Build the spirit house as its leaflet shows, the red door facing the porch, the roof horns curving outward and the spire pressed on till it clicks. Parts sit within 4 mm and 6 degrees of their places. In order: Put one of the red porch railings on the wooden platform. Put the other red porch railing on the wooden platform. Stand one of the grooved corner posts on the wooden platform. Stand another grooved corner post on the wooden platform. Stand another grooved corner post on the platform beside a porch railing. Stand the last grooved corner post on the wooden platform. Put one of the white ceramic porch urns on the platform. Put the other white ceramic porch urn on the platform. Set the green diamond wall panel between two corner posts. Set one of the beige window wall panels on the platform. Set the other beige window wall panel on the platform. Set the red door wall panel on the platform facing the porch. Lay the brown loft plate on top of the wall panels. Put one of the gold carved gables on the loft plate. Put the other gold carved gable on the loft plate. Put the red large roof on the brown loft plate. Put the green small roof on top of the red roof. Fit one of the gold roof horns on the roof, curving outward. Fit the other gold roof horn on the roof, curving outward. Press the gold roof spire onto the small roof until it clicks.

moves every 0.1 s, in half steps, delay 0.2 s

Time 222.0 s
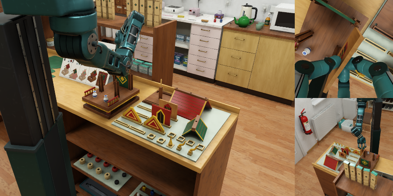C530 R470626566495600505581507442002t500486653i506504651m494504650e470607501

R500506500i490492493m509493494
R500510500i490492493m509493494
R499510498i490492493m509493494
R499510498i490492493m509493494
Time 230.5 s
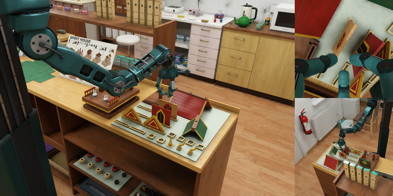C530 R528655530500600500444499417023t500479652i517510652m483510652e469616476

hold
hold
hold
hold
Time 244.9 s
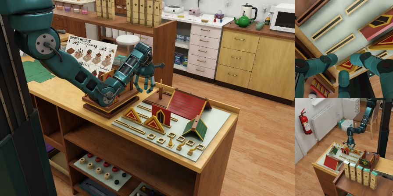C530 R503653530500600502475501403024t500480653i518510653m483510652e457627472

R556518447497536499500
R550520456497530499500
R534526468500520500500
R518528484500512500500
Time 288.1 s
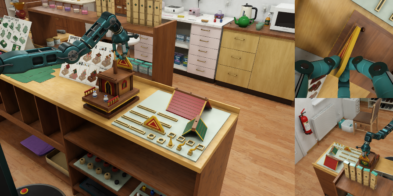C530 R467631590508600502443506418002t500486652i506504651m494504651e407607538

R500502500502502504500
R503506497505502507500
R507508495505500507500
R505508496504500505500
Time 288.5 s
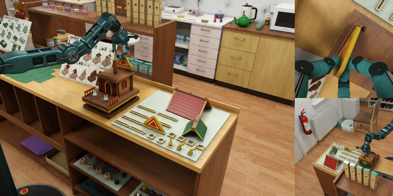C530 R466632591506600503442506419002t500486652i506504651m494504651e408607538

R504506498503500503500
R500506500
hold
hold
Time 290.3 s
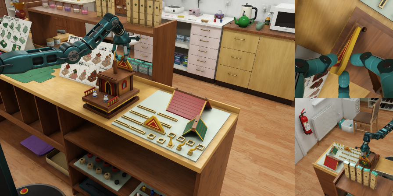C530 R467631590503600506442506419025t500479653i518510652m482510652e409605537

R500440500
R500444500
R500454500
R500468500
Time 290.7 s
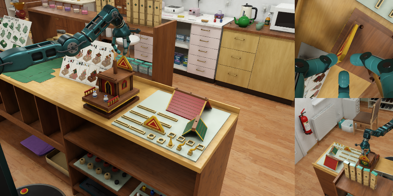C530 R467620590503600506442506419025t500479653i518510652m482510652e409594537

hold
hold
hold
B501500497
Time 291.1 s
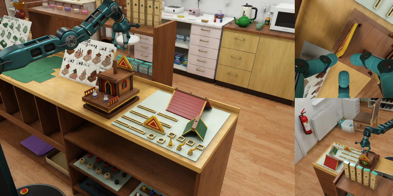C530 R467615590503600506442506419025t500479653i518510652m482510652e409589536

B505500486
B510500469
R507500495 B515499453
R509502491 B518499442
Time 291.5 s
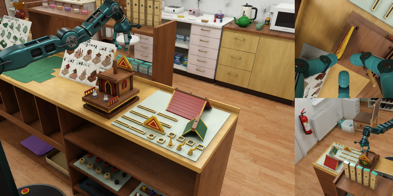C530 R473615584504600505438507422025t500479653i518510652m482510652e413589532

B521499436
R501500497 B522499432
B522499431
B521499434
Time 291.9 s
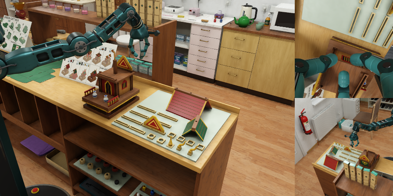C530 R499616551504600505425506435025t500479653i518510652m482510652e429589513

B519499442
B515499454
B510499468
R494498506 B505500485
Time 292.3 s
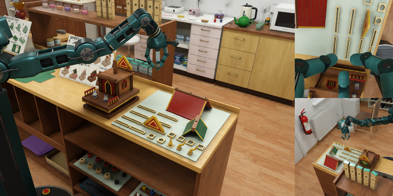C530 R516616518505600504414506449025t500479653i518510652m482510652e440589493

R495498509
hold
hold
hold
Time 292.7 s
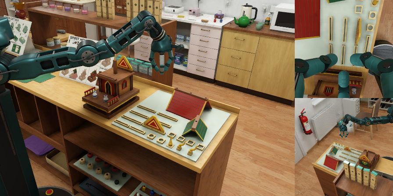C530 R518615514505600504413506451025t500479653i518510652m482510652e442589490

hold
hold
hold
R496520496500494500500t500499500i501501500m499501500
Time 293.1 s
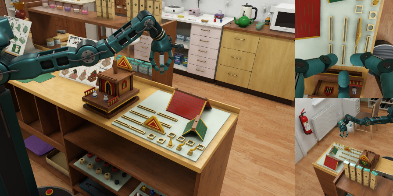C530 R518616514505600504413506451025t500479653i518510652m482510652e442589490

R492544490499488501500t500497500i503502500m497502500
R488572484497482503500
R485588478497478503500
R480602477497474503500
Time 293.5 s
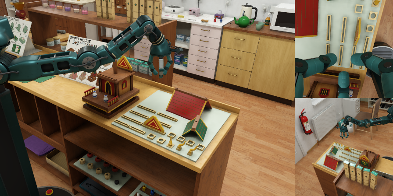C530 R516624512504600503417505444029t500477653i520511652m480512652e443600489

R479604478497472503500
R479606476497472503500
R480604477497472503500
R483592480497476503500
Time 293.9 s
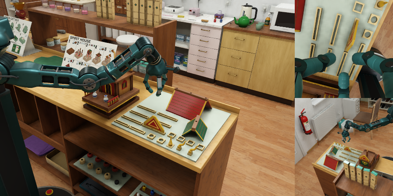C530 R512646507502600501430503429031t500476653i521512652m479512652e441621484

R486574482497482503500
R489552488500486503500
R493536493501490501500
R496518496500496500500
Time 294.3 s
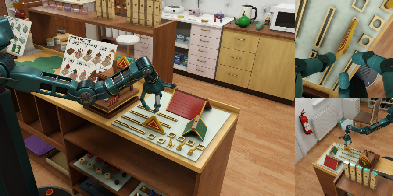C530 R508663503500600500442500419031t500476653i521512652m479512652e438631481

R499506499
hold
hold
R500516500
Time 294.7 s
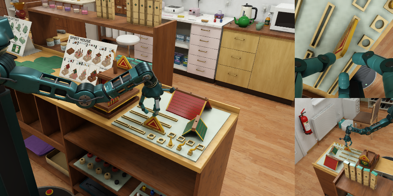C530 R508666503500600500443500418031t500476653i521512652m479512652e437633481

R500534500499500501500
R500546500
R501544501
R500536500
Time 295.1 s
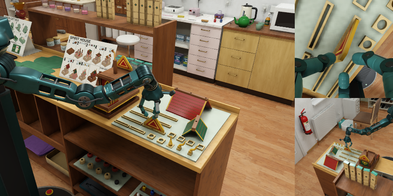C530 R508672503499600500443499418031t500476653i521512652m479512652e436635481

R500522500
R499510499
hold
R500500500
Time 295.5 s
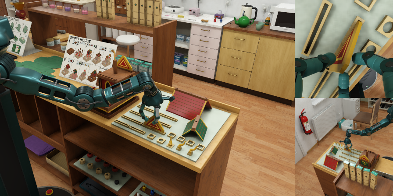C530 R508677503499600500443499418031t500476653i521512652m479512652e435637481

hold
Rt500503500i498499500m502499500
Rt500506500i496498500m504498500
hold
Rt500506500i496498500m504498500
Rt500506500i496498500m504498500
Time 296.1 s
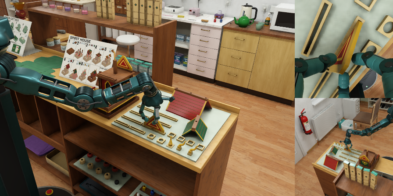C530 R508677503500600500443500418025t500481653i518511652m481511652e435637481

Rt500506500i496498500m504498500
Rt500506500i496498500m504498500
Ri496498500m504498500
Rt500500499i500500499m505497500
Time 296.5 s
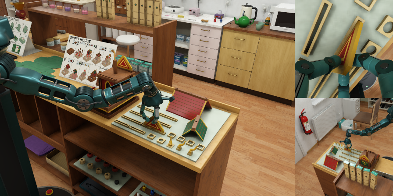C530 R508677503500600500443500418014t500487653i514508652m485508653e435637481

Rm505497500
Ri501500500m506497499
Rt500504499i498499500m503498498
Rt500509496i492495497m508495495
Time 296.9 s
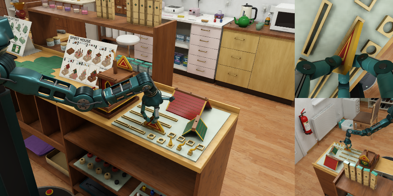C530 R508677503500600500443500418012t500486653i514508652m489507654e435637481

Rt500513494i487492493m513492492
R500498500t500514492i487493492m514491490
R500488500t500514493m514492491
R499474501t500514493i492495495m512493492
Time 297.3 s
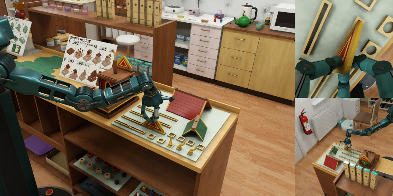C530 R508677503500600500443500418005t500487653i509505650m492505652e435637481

R493456510m511493493
R484440523
R472428540501500499500
R463424553i494495496m510493493
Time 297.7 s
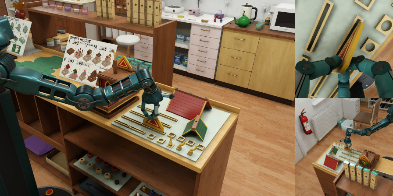C530 R507670504500600500443500418004t500487653i508504649m493504651e436635482

R460422559503500500500i494495496m510493493
R461422561i494495496m510493493
R461420561503502500500i494495496m509493493
R461420561t500515492i495495496m509492493
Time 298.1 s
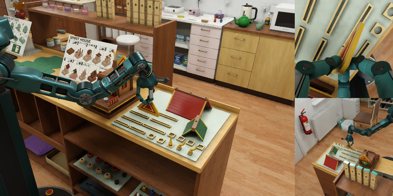C530 R500654516501600502443502418003t500487653i508504649m493504651e436632489

R460420559501500499500i495495496m509492494
R460422559501500499500i495495497m509492494
R463428556i495494497m509492494
R466432553503500500500i495494497m508492494
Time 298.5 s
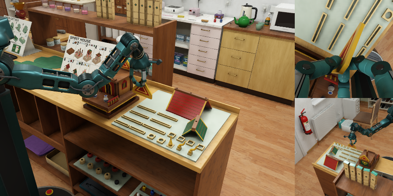C530 R491637529502600503443504418003t500487653i508504649m493504651e436625499

R472444542i495494497m508491494
R479458529i496494496m508491494
R488476516i496494496m508491494
Rt500516492i496494497m508491494
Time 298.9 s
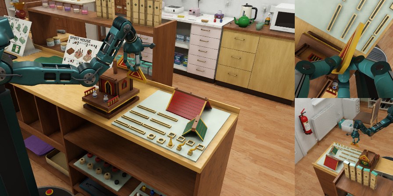C530 R485623540503600504442505418003t500487653i508504650m493504651e435617506

Ri496493497m508491494
Ri496493497m507491494
Ri496493497m507491495 B499500500
Ri497493497m507491495 B492500500
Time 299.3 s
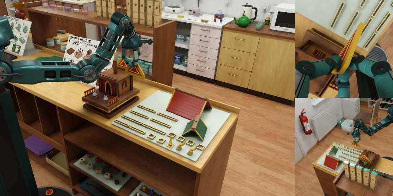C530 R484621541503600504442505418004t500487653i508504650m493504651e435616507

Rt500516491i497493497m507491494 B479500500
Ri497493497m507490494 B464500501
Ri497493497m507490494 B452500501
Ri497493497m507490494 B444500501
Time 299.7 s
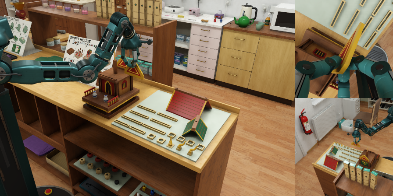C530 R480622542502600504442505419003t500487653i508504650m493504651e427616510

Ri497493497m506490494 B441500501
Ri498493497m506490494 B443500501
Ri498493497m506490495 B450500501
Ri498493497m506490495 B461500500
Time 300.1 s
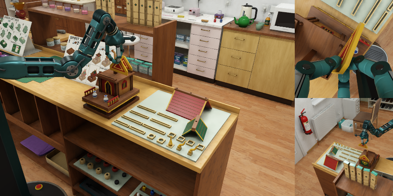C530 R456621554503600504443505418003t500487653i508504650m493504651e405616521

Rt500517491i498493498m506490495 B474500500
Ri498493498m506490495
Ri498493498m506490495
Ri498493498m505490495
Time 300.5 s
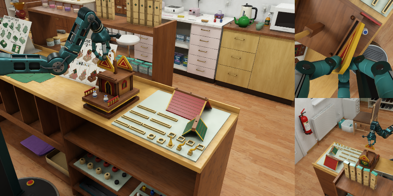C530 R442621562503600504443505418004t500487653i508505650m493504651e394616527

Ri498493498m505490495
Ri499493498m505490495
Ri499493497m505490495
Ri499493497m505490495
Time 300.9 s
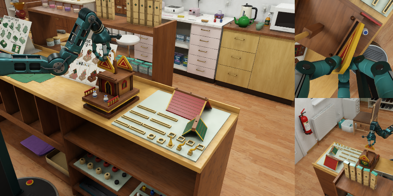C530 R444622561502600504443505418004t500487653i508505650m493504651e395616526

Ri499493498m505490496
Ri499493498m505490495
R500500500i499493498m505490495
R497500500i499493498m505490495
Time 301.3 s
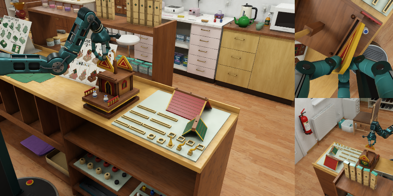C530 R444622561502600504443505418004t500487653i508505650m493504651e395616526

R500510500503500503500i499493498m505490495
R504524498504498504500i499493498m505490495
R506532497504498504500i499493498m505490495
R504532498504498504500i499493498m505490495
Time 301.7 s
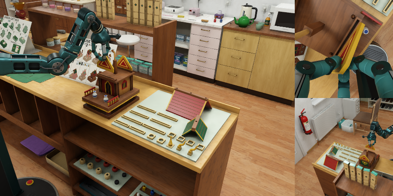C530 R444623561501600505443505418004t500487653i508505650m493504651e395618525

R501524501i499493498m505490495
R500516500i499493498m505490495
R500506500i499493498m505490495
Ri499493498m505490495
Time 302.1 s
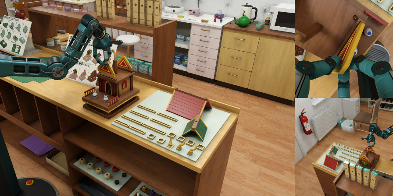C530 R444629561499600508444506418004t500487653i508505650m493504651e395622524

Ri499493498m505490495
Ri499493498m505490495
Ri499493498m505490495
R497502500i499493498m505490495
R497506500i499493498m505490495
R500508500i499493498m505490495
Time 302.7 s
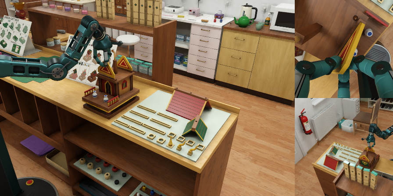C530 R444630561499600508444506418004t500487653i508505650m493504651e394622524

R500508500i499493498m505490495
R501508499i499493498m505490495
Ri499493498m505490495
R501500499i499493498m505490495
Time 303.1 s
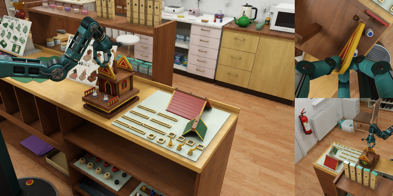C530 R444632561499600508444506418004t500487653i508505650m493504651e394624524

R501500499i499493498m505490495
R500502500498500496500i499493498m505490495
R496506502495500493500i499493498m505490495
R494510503494500492500i499493498m505490495
R494510503494500495500i499493498m505490495
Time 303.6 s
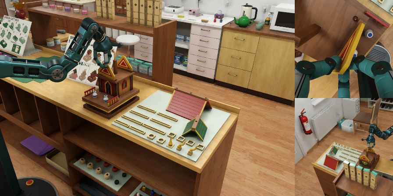C530 R445632561501600507444506418004t500487653i508505650m493504651e393625524

R497508503i499493498m505490495
R500504500i499493498m505490495
Ri499493498m505490495
Ri499493498m505490495
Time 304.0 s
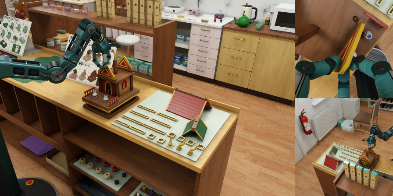C530 R444634561504600504444505417004t500487653i508505650m493504651e392627526

Ri499493498m505490495
Ri499493498m505490495
R500502500t500513494i499495499m504494497
Rt500504498i500498500m501497499
Rt500499500i501500500m499500500
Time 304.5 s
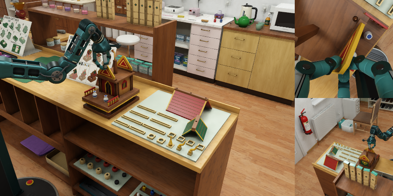C530 R444634561504600504444505417004t500487653i508505650m493504651e392627526

R500500500t500499500i501501500m499501500
Rt500499500i502501500m498501500
Rt500499499i503502500m498501500
Rt500495499i507504501m493504500
Rt500494499i508505502m492505501
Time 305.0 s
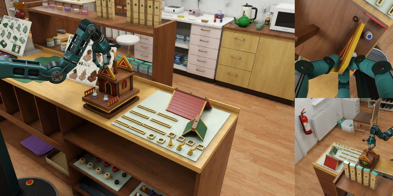C530 R444634561504600504444505417008t500484654i509505650m491505651e392627526

Rt500496500i506503502
Rt500499500
R500498500
R500488500
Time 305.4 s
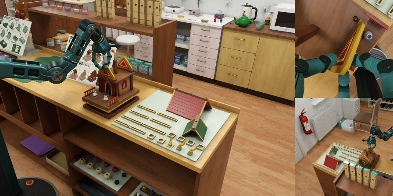C530 R444634561504600504444505417023t500479653i517510652m483510652e392627526

R501476499
R507460498500504500500
R520450499500510500500
R544460502500520503500
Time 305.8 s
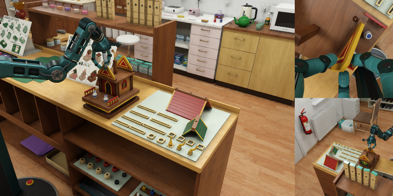C530 R444631561504600504444505418024t500479653i517510652m483510652e393623526

R565476503499530504500
R572488501499532504500
R568492500499530504500
R550510499499524501500
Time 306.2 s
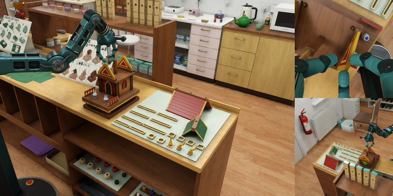C530 R454623561502600502430503428024t500479653i517510652m483510652e396607526

R528526499500514500500
R513524501501506499500
hold
hold
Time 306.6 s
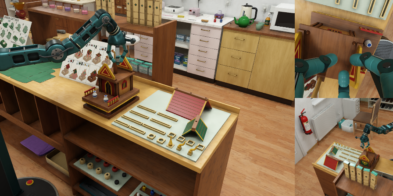C530 R463626561499600502421500439024t500479653i517510652m483510652e397601526

hold
hold
B504500500
B511500500
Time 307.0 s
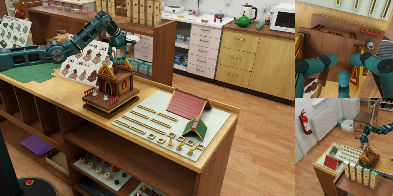C530 R464627561500600502421501439024t500479653i517510652m483510652e397601526

B520500500
B528500500
B535500500
B542500500
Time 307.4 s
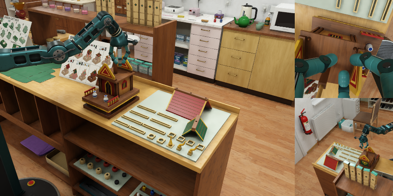C530 R468626559500600502421501439024t500479653i517510652m483510652e404602522

B549500499
B554500499
B559500500
B563500500
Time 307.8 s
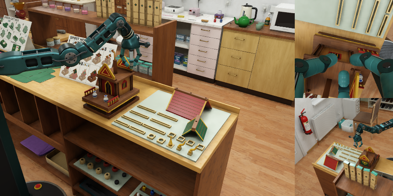C530 R486627550500600502421501439024t500479653i517510652m483510652e422602513

B567500500
B569500500
B571500500
B572500499
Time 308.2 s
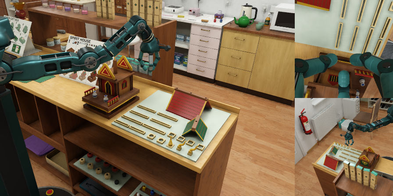C530 R511627538500600502421501439024t500479653i517510652m483510652e448602501

B572500499
B570500500
B568500500
B565500500
